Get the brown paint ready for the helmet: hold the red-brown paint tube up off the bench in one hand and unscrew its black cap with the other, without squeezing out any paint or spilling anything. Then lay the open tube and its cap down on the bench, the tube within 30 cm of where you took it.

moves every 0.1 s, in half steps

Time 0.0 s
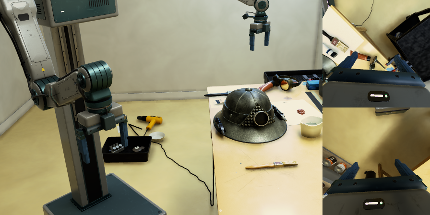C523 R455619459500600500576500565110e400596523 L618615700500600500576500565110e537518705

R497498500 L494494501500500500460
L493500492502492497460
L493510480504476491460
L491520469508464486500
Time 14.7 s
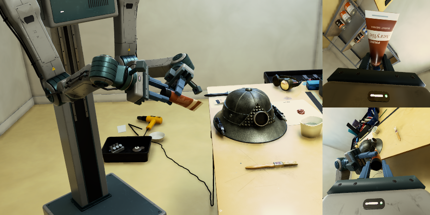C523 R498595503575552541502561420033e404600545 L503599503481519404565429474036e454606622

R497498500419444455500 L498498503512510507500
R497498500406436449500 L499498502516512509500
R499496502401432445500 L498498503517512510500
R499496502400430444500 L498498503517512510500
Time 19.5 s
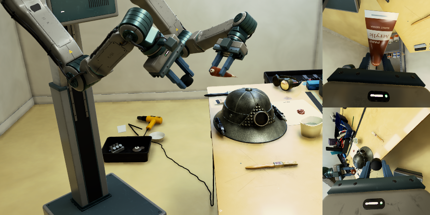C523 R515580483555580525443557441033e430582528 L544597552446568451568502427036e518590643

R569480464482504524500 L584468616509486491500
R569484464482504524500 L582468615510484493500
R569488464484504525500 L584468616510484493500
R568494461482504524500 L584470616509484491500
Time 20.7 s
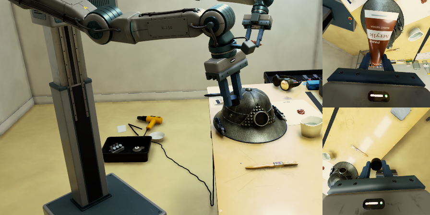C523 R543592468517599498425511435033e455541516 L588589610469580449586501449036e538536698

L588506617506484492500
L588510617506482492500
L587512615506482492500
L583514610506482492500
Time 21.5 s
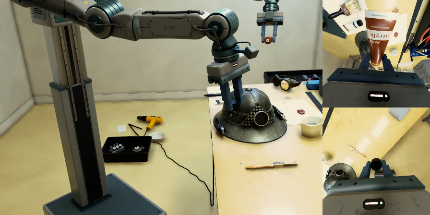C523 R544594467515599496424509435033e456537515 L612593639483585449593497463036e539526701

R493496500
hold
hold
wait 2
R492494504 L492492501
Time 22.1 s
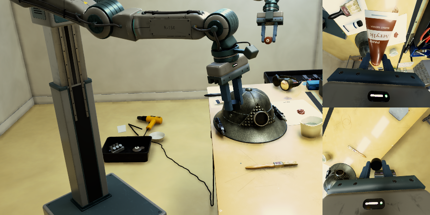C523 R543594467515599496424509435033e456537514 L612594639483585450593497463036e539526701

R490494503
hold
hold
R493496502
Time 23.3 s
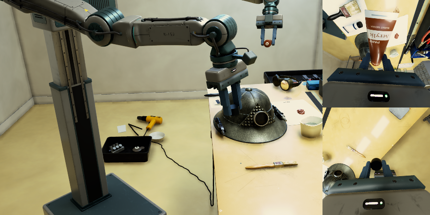C523 R543599467515599496424509435033e455543515 L612598639483585450593497463036e539528701

R494554501e502546497 L494554501e498572496
R496564502e502548497 L494562501e498584493
R496568502e502548497 L493566502e498586493
R494562501e502548497 L493560502e499578494
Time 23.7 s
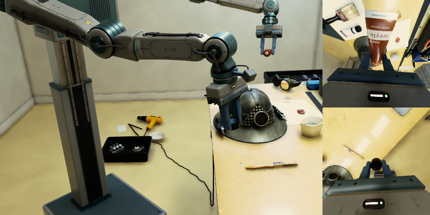C523 R543610467515599496424509435033e456552515 L612609639483585450593497463036e539539701

R494556501e502548497 L493554502e498572496
R494552501e502546497 L494550501e499568494
R494550501e501546498 L494548501e500566497
R494550501e502548497 L494550501e500566497
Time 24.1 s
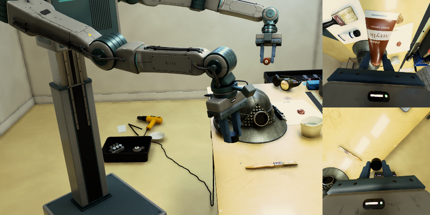C523 R543619467515599496424509435033e455561515 L612618639483585450593497463036e539549701

R496552502e501550498 L494552501e500568497
R496554502e501550498 L494554501e500570497
R496556502e501550498 L494554501e500570497
R496556502e501550498 L495552504e500570497
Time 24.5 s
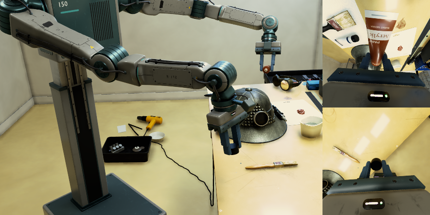C523 R543629467515599496424509435033e456571515 L612628639483585450593497463036e539559701

R494554501e501550498 L495552504e500570497
R494554501e501550498 L495552504e500570497
R494552501e501550498 L494552501e500568497
R494556501e501550498 L494554501e500570497
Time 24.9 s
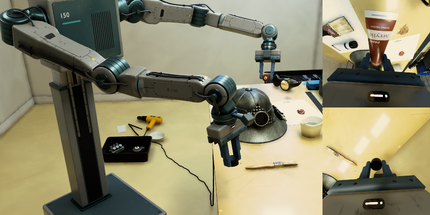C523 R543639467515599496424509435033e455581515 L612638639483585450593497463036e539568701

R496552502e501550498 L494552501e500568497
R496556502e501550498 L494554501e500570497
R496556502e501550498 L494554501e500570497
R496554502e501550498 L494552501e500568497
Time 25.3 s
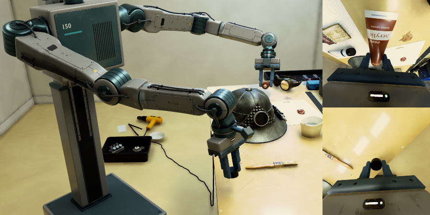C523 R543648467515599496424509435033e456590515 L611647639483585450593497463036e539578701

R496554502e501550498 L496552502e500568497
R494550501e501552498 L496548502e500564497
R494542501e501550498 L496542502e501556498
R494532501e501542498 L494532501e503544500
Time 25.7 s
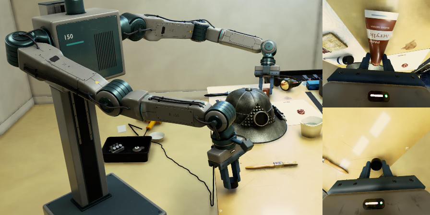C523 R543657467515599496424509435033e455600515 L612656639483585450593497463036e539587701

R496520502e501526498 L494520501e501532498
R496510502
hold
hold
R494498501500500500521 L493496502500500500519
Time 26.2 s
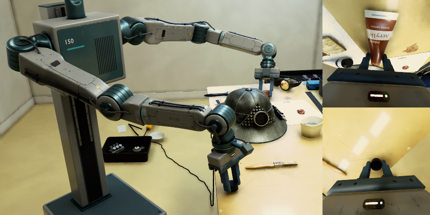C523 R543659467515599496424509435033e456604515 L612658639483585450593497463036e539590701

hold
hold
hold
hold
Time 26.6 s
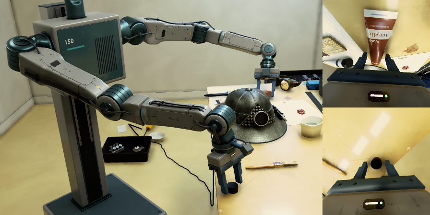C523 R543659467515599496424509435054e456604515 L611658639483585450593497463055e539589701

R493482502 L501480513
R490456503 L506452532
R486426505 L520424554
R481402506 L535408570e514434495
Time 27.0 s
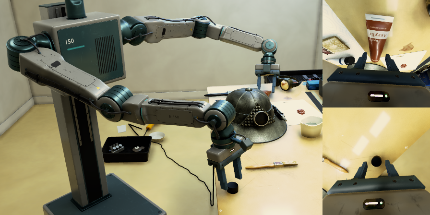C523 R542654468515599496424509435054e455605516 L613653644483585450593497463055e540580701

R481398506 L543408576
R482402507 L546420576
R485416507 L539436568
R489442505 L524460545
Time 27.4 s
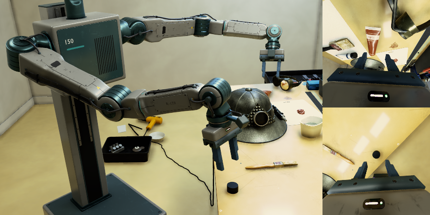C523 R539638468515599496424509435054e456605517 L622639656483585449593496463055e542583699

hold
hold
hold
hold
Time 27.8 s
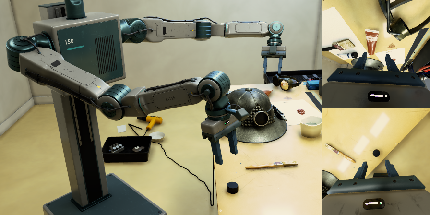C523 R539634468515599496424509435054e456604517 L624637658483585450593497463055e543586697

hold
hold
R497498500
R498498499
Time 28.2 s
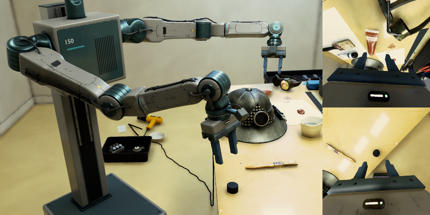C523 R539634468515599496424509435054e456604517 L624637658483585450593497463055e543586697

hold
R498498499
hold
hold
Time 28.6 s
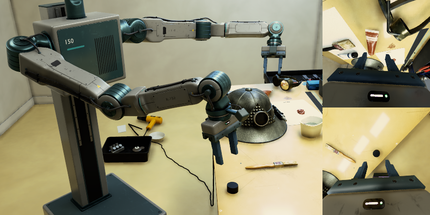C523 R539635468515599496424509435054e456604516 L624637658483585450593497463055e543586697

hold
hold
hold
hold
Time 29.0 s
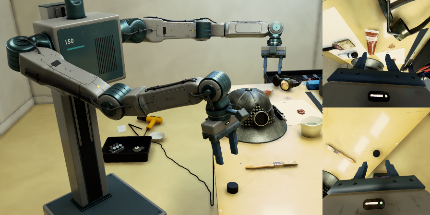C523 R539635468515599496424509435054e456604516 L624637658483585450593497463055e543586697

hold
hold
hold
hold
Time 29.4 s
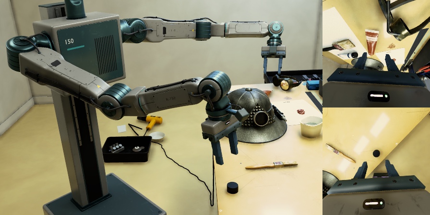C523 R539635468515599496424509435054e456604516 L624637658483585450593497463055e543586697

done
